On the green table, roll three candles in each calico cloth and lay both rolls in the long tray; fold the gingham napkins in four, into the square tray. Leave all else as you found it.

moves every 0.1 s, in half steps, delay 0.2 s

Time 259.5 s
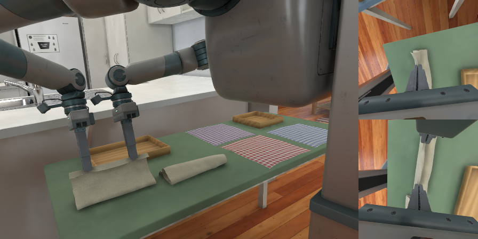C514 R457578437516595473451532581002e525499484 L426578418516595473452532582002e397480362

R488530524487500492500 L488530524487500492500
R490530520487500492500 L490528520487500492500
R492528516487500492500 L492528516487500492500
R495526514487500492500 L494526512488500494500
R496526511488500494500 L496526511488500494500
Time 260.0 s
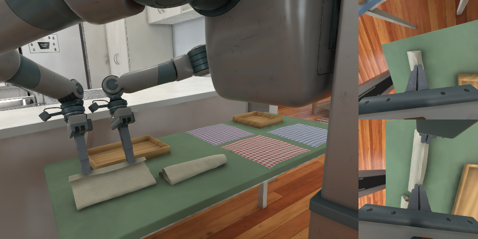C514 R454585442523590463454543577002e521504478 L423585423523590463454543578002e402487372

R499526508490500493500 L498526507488500494500
R499526506491500494500 L500524507489500496500
R501526502491500494500 L502526503489500496500e533528540
R503526498492500496500 L503526500492500496500
R505524496493500498500 L505524496493500498500
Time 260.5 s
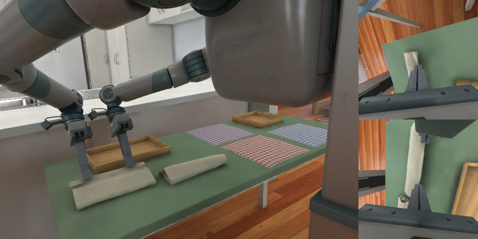C514 R453591444527585455456552573002e516508471 L422590425527585455456552573002e408493380

R506524495495500496500 L504524495495500496500
R506520495 L505520494496500498500
R506514495498500497500 L504514495496500498500
R505508496 L503508498
hold
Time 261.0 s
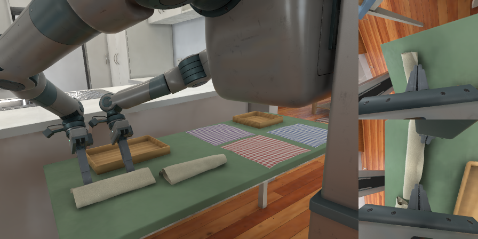C514 R453596443529582452458557571002e513511466 L422596425529582452458557571002e411498384

hold
hold
hold
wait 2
R504496499
hold
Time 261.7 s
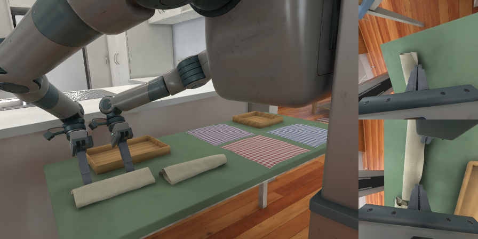C514 R453597443530582451458557570002e513512465 L422597425529582451458557570002e412498384

hold
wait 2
R505496496 L503496498
R505496496498502501510 L503496498500500500510
R505496496498502501506 L505494496500500500506
R506496495498502501497 L505494496
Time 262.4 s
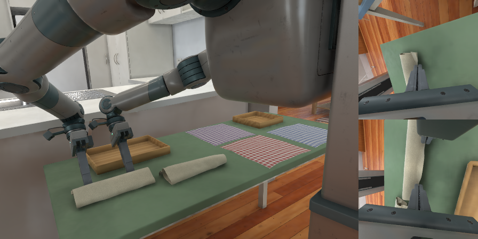C514 R453596443530582451458557570007e513512465 L422597424529582451458557570002e412498384

R505494494498500501504 L505494496
R504494495498500501506 L503494498500500500506
R502490499e493490498 L502490499
R501488504501500502500 L500488503
R499484508 L496484508501500502500
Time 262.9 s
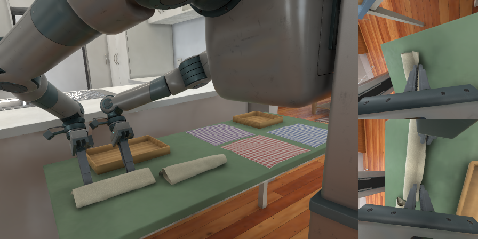C514 R454596442529582450458558570011e514512467 L423596424530582451458557570012e411498383

R497482512504500502504 L494482512502500503504
R497478512504500502500 L494478512505500504500
R497476510505500504506 L497476510505500504506
R499476506509500506500 L499476506508500504500
R502474503513500508509 L501474502510500507509
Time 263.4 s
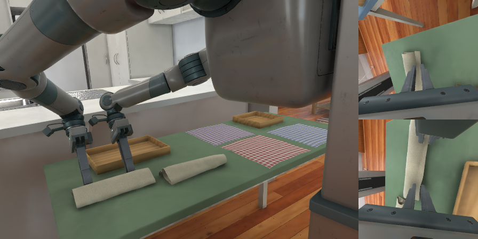C514 R452593444528583452458556571021e514509469 L421593426529583452457556571022e410495383

R503472500517500510500 L502474499517500510500e470464467
R506470498520500513509 L503470498522500513509
R505472496524500515500 L505472496525500514500
R506474495526500515512 L505474494526500515512
R507478490528500517500 L508478491528500517500
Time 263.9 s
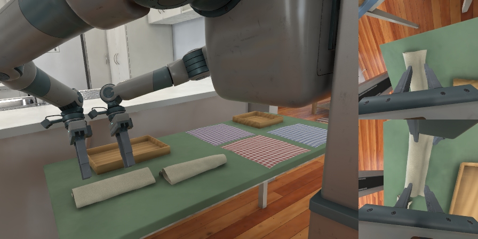C514 R452589445524589460455547576039e518505475 L421589426524588460455547576040e405489378

R511482484530500520513 L509482486532500519513
R514484479533500520500 L514484479534500519500
R518486474534500522505e512466523 L519484476534500519505
R516488475529500518500 L518486477530500517500
R514490479522500513500 L516490481524500512500
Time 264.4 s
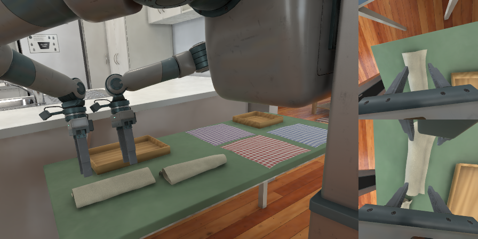C514 R454584442510598482450520584069e524497484 L422584424510598482450521584070e396481360

R510494487513500508500 L512494489515500506500e491490472
hold
R503498498501500502500
hold
L503498498
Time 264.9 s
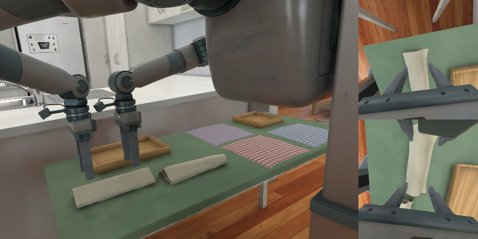C514 R456583439503600495449505586069e524494485 L424583421503600495449506586070e394479353

hold
hold
R533500508501500502505 L514500502501500502503
R563500518501500502509 L524500505501500502505
R586500525 L532502506502500503500
R595500527501500502504 L533502508502498503503
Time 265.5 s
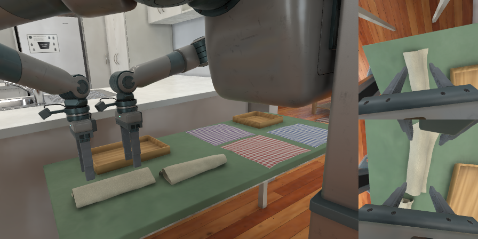C514 R459583440502600496449505586078e527494488 L426583421503600496449505586075e394479354

R596502525503500500500e569492546 L535502506
R596502525503500500505 L533502508503500500500
R594500525 L533502508503500500500
R595500527503500500504 L533502508503500500505
R595500527 L535502506
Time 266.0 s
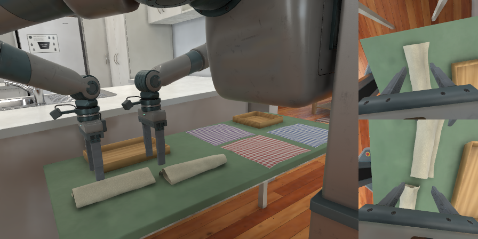C514 R478584446501600497449503586087e543493497 L432584423502600497448503586078e395480357

R595502527503500500504 L535502506502500503503
R595502527 L535504506
R596502525503502500504 L535504506504500502500
R596502525 L533504508
R590500523e581492522 L532502506
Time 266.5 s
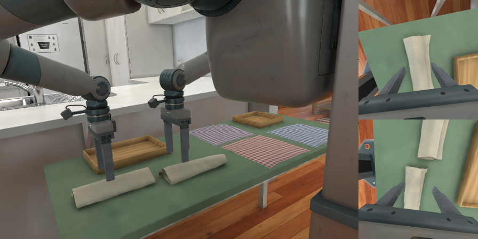C514 R497584452500600499449501586099e560493504 L439585424500600499448501586086e397482361

R565500517e556488515
Re529490508 L513500500501500502503
hold
hold
R502498499 L502498499
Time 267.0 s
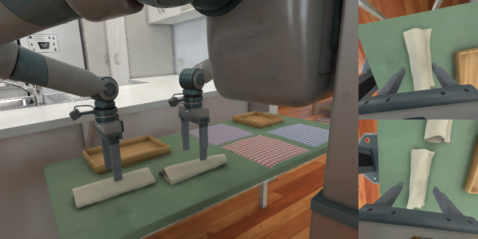C514 R509585455500600500450500586099e571491507 L443586425500600500448500586089e398483363

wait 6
R499500498 L499500498
hold
hold
L500498497
hold
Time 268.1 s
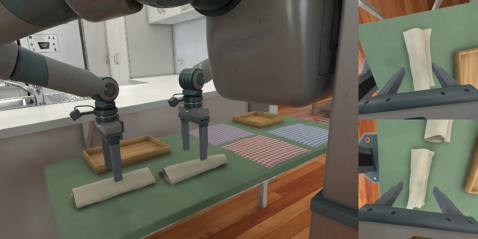C514 R509585455500600500450500586099e571491507 L443586425500600500448500586089e398483363

hold
R503508498501500502495 L502506499500500500497
R504520495501500502484 L502518499500500500495
R507536492 L503532498
R506548491500498500494 L503542498e507522510
R506552491 L503546498
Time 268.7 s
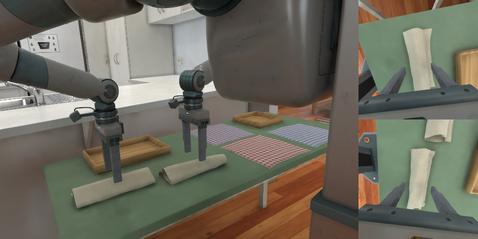C514 R509587455500600500450500586083e571492507 L443588425500600500448500586084e398484363

R504548492 L502542499
R504538495 L502534499
R503528498 L502528499
R503520498 L502522499
R502516499 L502516499
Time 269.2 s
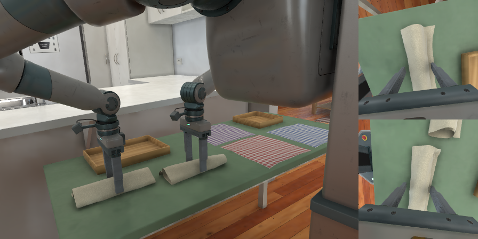C514 R510597453500600500449500586077e570500505 L443597425500600500448500586084e399490364

R502512499 L500512497
L500508497
R502504499
hold
hold
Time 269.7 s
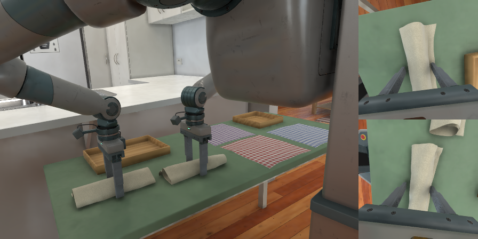C514 R510600453500600500449500586077e571501504 L443600425500600500448500586084e400491364

hold
R502498499502500499497 L502500499500500500496
R500498497502500499496
R500498497500502500496 L503500498499500498496
R500500497500502500500 L505498496
R503500498500502500496 L505498496502500499496
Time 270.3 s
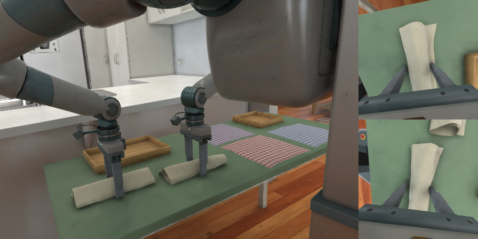C514 R510600453500600500449500586071e570501504 L443600425500600500448500586076e400492364

L504498495
R503498498500500500496 L502498496500500500496
hold
R500498497500500500496 L502498499500500500496
hold
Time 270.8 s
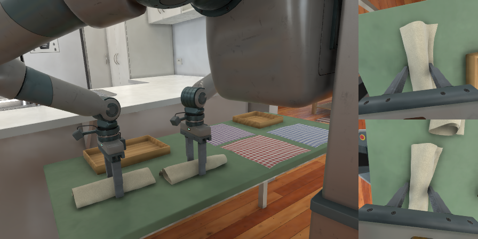C514 R510600453500600500450500587063e570502504 L444600424500600500448500586068e400492364

R500500497500500500496 L502498499500500500496
hold
R502500499500500500496 L502498499500500500496
hold
R502498499500500500496 L502498499500500500496
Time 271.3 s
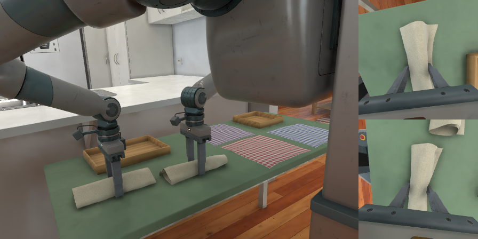C514 R510600453500600500450500587052e570502504 L444600424501600500448500586056e400492364

hold
L500498497500500500496
hold
R502500499500500500496 L500498497500500500496
L502498499
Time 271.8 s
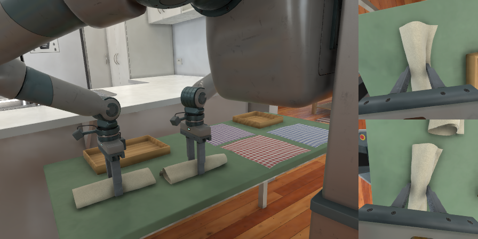C514 R510600453500600500450500587049e570502504 L444600424501600500448500586048e400492364

L502498499500500500496
hold
hold
hold
hold
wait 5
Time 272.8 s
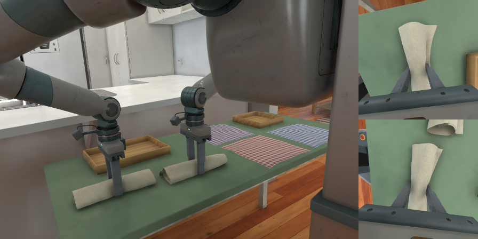C514 R510600453500600500450500587049e570502504 L444600424501600500448500586046e400492364

R502494499
R502488499
R502478499
R502470499500500500496
R500464500
R500460500500500500496
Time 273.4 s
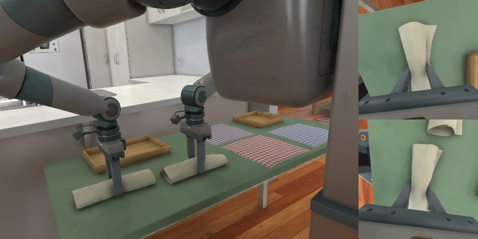C514 R510597453500600500450500587046e570500505 L444600424501600500448501586046e400492364

R496454501500500500496
R489452506
R480450513500498500496
R473452518e483458508
R472462516500498500496
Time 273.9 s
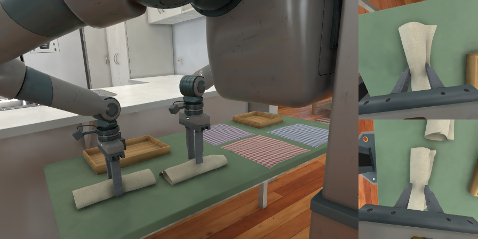C514 R509589454500600500450500587036e570496506 L444600424501600500448500586046e400492364

hold
hold
hold
hold
L502498499500500500492
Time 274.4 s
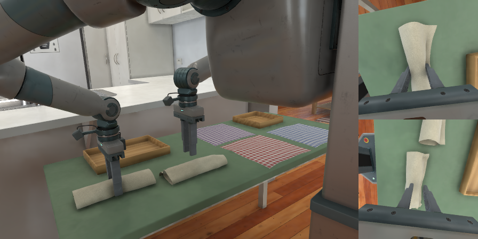C514 R505584456500600500449500586032e568490507 L444600424501600500448500586046e400492364

R502498499500500500497
hold
hold
hold
hold
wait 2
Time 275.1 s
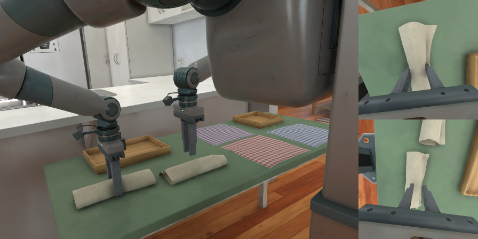C514 R505584456500600500449500586029e568490507 L444600424501600500448501586045e400492364

L502494499
L502490499
L502488499
L502486499
L502484499
L502484499
hold
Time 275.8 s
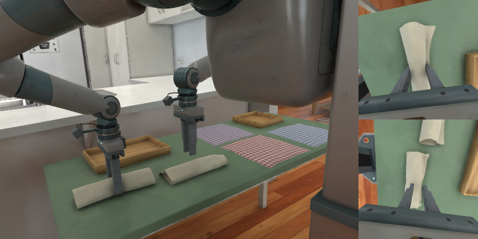C514 R505584456500600500449500586029e568490507 L444598424501600500448501586045e399491363

L502492499
hold
hold
hold
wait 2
L500490500
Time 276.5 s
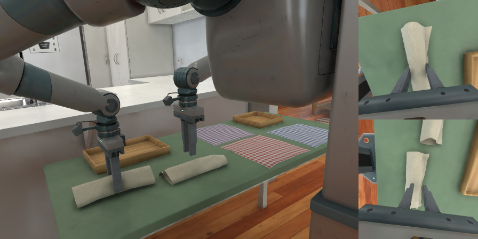C514 R505584456500600500449500586029e568490507 L444597424501600500448501586045e399490363

L498482501
L498468504
L497458510
L495452514501500502500
L495452514502500503492
L495456516
